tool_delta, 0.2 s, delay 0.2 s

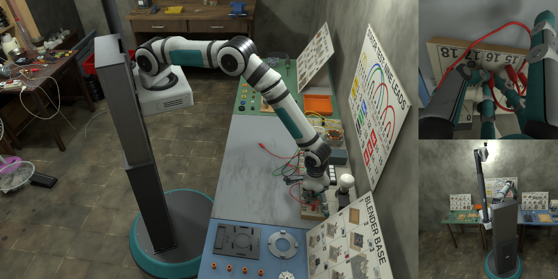R 332 968 763, 12 99 12, 80 -17 58, 6, tips 0 -8 142, 98 -32 142, 8 11 145, -7 8 144, -89 -29 145. Base. Camera 1017, -5 66 75, 100 7 0

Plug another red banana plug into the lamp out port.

R500500500501501500522t500485504i517495487m506507501r493511503l480494487 B500500500
